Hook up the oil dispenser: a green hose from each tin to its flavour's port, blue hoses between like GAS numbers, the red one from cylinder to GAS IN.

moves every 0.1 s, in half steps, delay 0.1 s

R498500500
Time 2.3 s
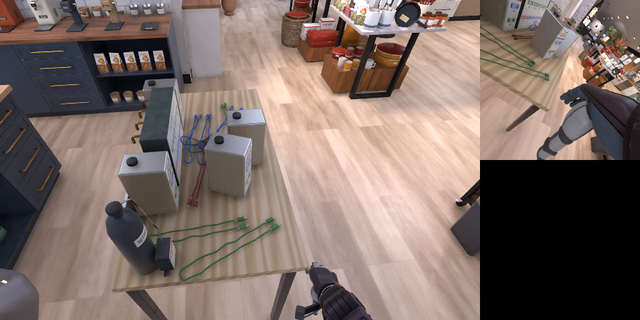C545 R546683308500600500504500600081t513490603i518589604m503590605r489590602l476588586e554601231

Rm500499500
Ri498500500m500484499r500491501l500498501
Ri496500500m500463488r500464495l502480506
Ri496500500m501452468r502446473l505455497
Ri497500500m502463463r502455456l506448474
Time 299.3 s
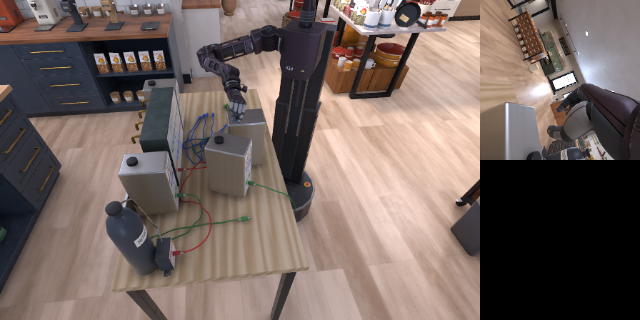C545 R496653454483580443548456424016t512520604i513559605m505537562r491534555l482533550e461636555

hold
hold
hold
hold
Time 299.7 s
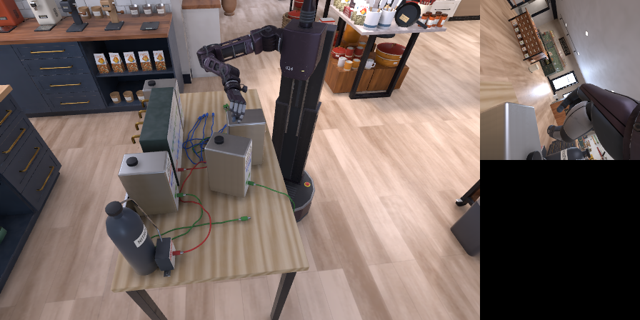C545 R496653454483580443548456424016t512520604i513559605m505537562r491534555l482533550e461636555

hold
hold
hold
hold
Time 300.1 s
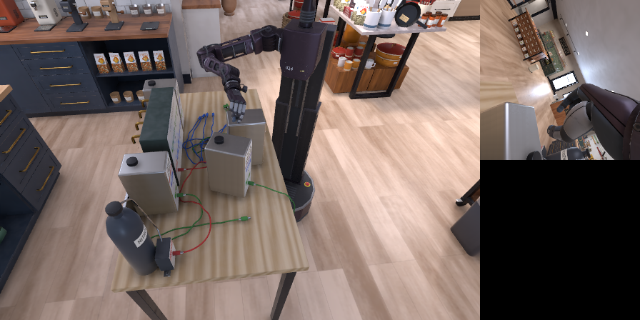C545 R496653454483580443548456424016t512520604i513559605m505537562r491534555l482533550e461636555

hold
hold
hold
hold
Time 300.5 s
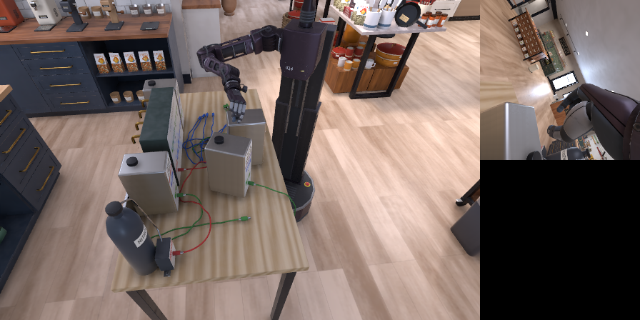C545 R496653454483580443548456424016t512520604i513559605m505537562r491534555l482533550e461636555

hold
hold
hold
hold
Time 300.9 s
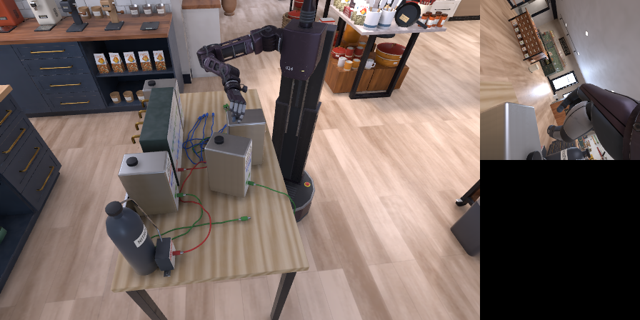C545 R496653454483580443548456424016t512520604i513559605m505537562r491534555l482533550e461636555

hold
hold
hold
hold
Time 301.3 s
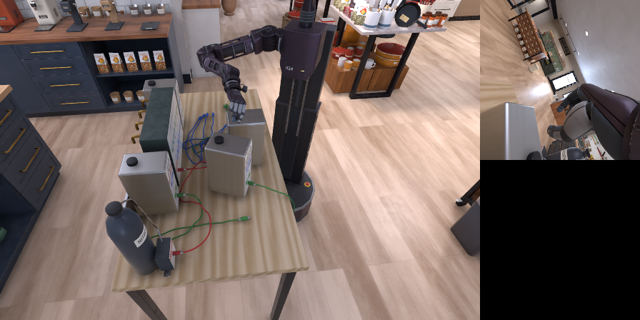C545 R496653454483580443548456424016t512520604i513559605m505537562r491534555l482533550e461636555

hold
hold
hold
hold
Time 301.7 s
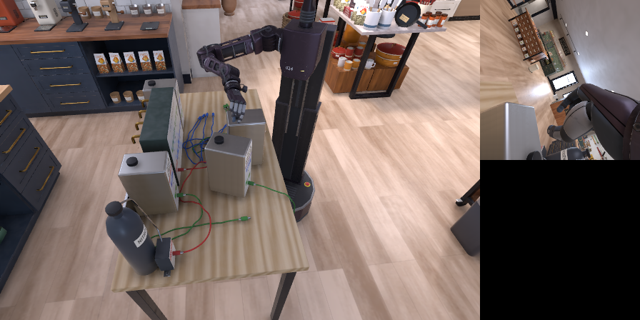C545 R496653454483580443548456424016t512520604i513559605m505537562r491534555l482533550e461636555

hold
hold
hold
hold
